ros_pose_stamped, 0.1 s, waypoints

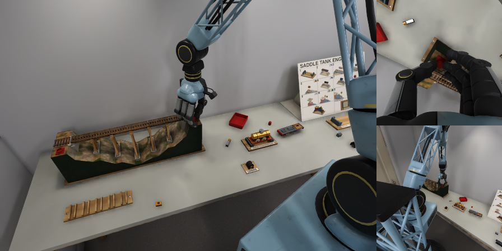R 641 4 196, 0 0 -100, -20 98 0, 10, tips 0 -16 175, 30 26 178, 0 17 176, -30 25 178. Camera 81 401 731, 64 -42 -65, -57 -82 -4
pose: {position: {x: 0.6411, y: 0.0041, z: 0.1963}, orientation: {x: -0.099, y: 0.995, z: 0.000, w: 0.000}}
gripper: {position: 0.0104}
thumb: {thumb_x: 0.0000, thumb_y: -0.0162, thumb_z: 0.1753}
index: {index_x: 0.0303, index_y: 0.0256, index_z: 0.1782}
middle: {middle_x: 0.0000, middle_y: 0.0174, middle_z: 0.1762}
ring: {ring_x: -0.0303, ring_y: 0.0255, ring_z: 0.1784}

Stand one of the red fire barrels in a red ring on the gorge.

pose: {position: {x: 0.6410, y: 0.0041, z: 0.1963}, orientation: {x: -0.095, y: 0.995, z: 0.000, w: 0.001}}
gripper: {position: 0.0000}
thumb: {thumb_x: 0.0000, thumb_y: -0.0156, thumb_z: 0.1741}
index: {index_x: 0.0303, index_y: 0.0253, index_z: 0.1782}
middle: {middle_x: 0.0000, middle_y: 0.0153, middle_z: 0.1746}
ring: {ring_x: -0.0303, ring_y: 0.0259, ring_z: 0.1783}
